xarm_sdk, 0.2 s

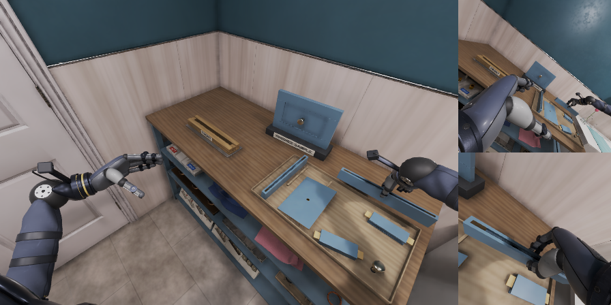R 668 -371 104, 1 0 -100, 85 -52 1, 14, tips 15 31 124, 24 59 126, 7 60 125, -9 40 58, -21 40 52. L 409 323 258, 13 -97 -20, -99 -11 -12, 96, tips 15 12 123, 21 -106 124, 4 -106 125, -13 -107 122, -28 -104 102. Base. Head 16 43. Camera 130 23 667, 70 20 -68, 28 -96 0
right.set_servo_cartesian([667.8, -371.2, 103.6, 179.6, -0.1, 58.7])
right.set_gripper_position(121)
right.move_thumb(14.8, 31.1, 124.0)
right.move_index(24.3, 59.2, 125.9)
right.move_middle(6.9, 60.2, 125.0)
right.move_ring(-9.4, 40.5, 57.9)
right.move_little(-21.2, 40.2, 52.3)
left.set_servo_cartesian([409.2, 323.2, 258.1, -148.1, -76.7, -114.7])
left.set_gripper_position(850)
left.move_thumb(15.0, 12.0, 123.1)
left.move_index(21.1, -105.7, 124.2)
left.move_middle(4.0, -106.2, 125.3)
left.move_ring(-12.6, -106.9, 121.5)
left.move_little(-28.2, -104.4, 102.2)
base.move(0.0, 0.0, 0.0)
head.move(16.1, 43.1)

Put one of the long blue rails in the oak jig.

right.set_servo_cartesian([667.9, -370.7, 124.7, 179.8, 0.0, 58.7])
right.set_gripper_position(4)
right.move_thumb(17.9, 51.1, 118.0)
right.move_index(22.0, 47.6, 121.8)
right.move_middle(5.5, 51.9, 120.8)
right.move_ring(-10.4, 41.3, 57.0)
right.move_little(-20.9, 40.3, 52.1)
left.set_servo_cartesian([409.3, 323.3, 258.0, -148.1, -76.7, -114.7])
